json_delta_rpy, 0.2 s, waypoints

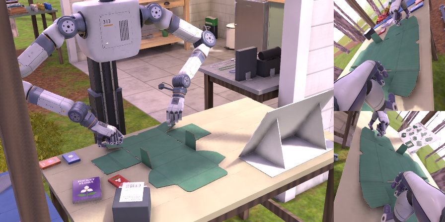R 366 -185 24, 6 8 -100, 51 86 10, 28, tips 14 16 108, 16 75 107, 6 44 74, -10 40 66, -22 39 60. L 342 152 24, 6 -7 -100, -63 77 -9, 27, tips 14 -17 108, 16 -74 107, 6 -43 75, -10 -40 66, -21 -39 60. Base. Camera 1866 -770 880, -79 46 -40, 52 85 -5

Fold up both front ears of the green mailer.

{"right": {"position": {"x": -2.2, "y": 22.8, "z": 26.0}, "rotation": {"roll": 0.4, "pitch": 0.4, "yaw": -3.0}, "grip": 0.24, "thumb": {"thumb_x": 6.0, "thumb_y": 5.0, "thumb_z": -3.0}, "index": {"index_x": -0.3, "index_y": 0.0, "index_z": -0.1}, "middle": {"middle_x": 0.0, "middle_y": -0.3, "middle_z": -0.2}, "ring": {"ring_x": 0.0, "ring_y": 0.0, "ring_z": 0.1}, "little": {"little_x": 0.2, "little_y": 0.0, "little_z": 0.1}}, "left": {"position": {"x": 2.2, "y": -22.8, "z": 27.0}, "rotation": {"roll": -0.7, "pitch": 0.0, "yaw": 3.0}, "grip": 0.23, "thumb": {"thumb_x": 6.0, "thumb_y": -5.0, "thumb_z": -3.0}, "index": {"index_x": -0.1, "index_y": 0.1, "index_z": -0.1}, "middle": {"middle_x": 0.0, "middle_y": 0.0, "middle_z": 0.1}, "ring": {"ring_x": -0.1, "ring_y": -0.2, "ring_z": -0.8}, "little": {"little_x": 0.3, "little_y": 0.0, "little_z": 0.1}}, "base": {"forward": 0.0, "left": 0.2, "turn_left": 0.0}}
